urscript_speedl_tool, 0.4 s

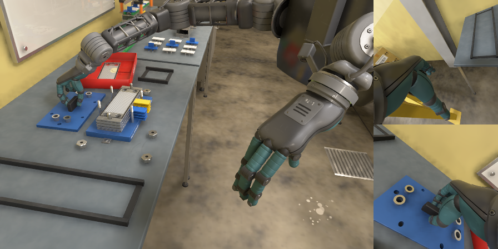R -364 502 849, 0 100 1, -99 0 12, 21, tips 15 28 124, 24 65 125, 6 64 126, -10 40 66. L 146 304 325, 0 100 0, 85 0 53, 96, tips 15 12 123, 21 -106 124, 4 -106 125, -12 -107 122. Base. Camera 533, 3 56 83, 100 -5 0

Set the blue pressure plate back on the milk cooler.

speedl(in_tool([0.000, 0.000, 0.000, 0.00, 0.00, 0.00]), a=5) # right
rq_move(230) # right
set_thumb([0.001, 0.014, 0.000]) # right
set_index([0.000, -0.019, 0.000]) # right
set_middle([0.000, -0.010, -0.001]) # right
set_ring([0.000, 0.000, 0.000]) # right
speedl(in_tool([0.000, 0.000, 0.000, 0.00, 0.00, 0.00]), a=5) # left
rq_move(0) # left
set_thumb([0.000, 0.000, 0.000]) # left
set_index([0.000, 0.000, 0.000]) # left
set_middle([0.000, 0.000, 0.000]) # left
set_ring([0.000, 0.000, 0.000]) # left
set_base([0.000, 0.000, 0.000])
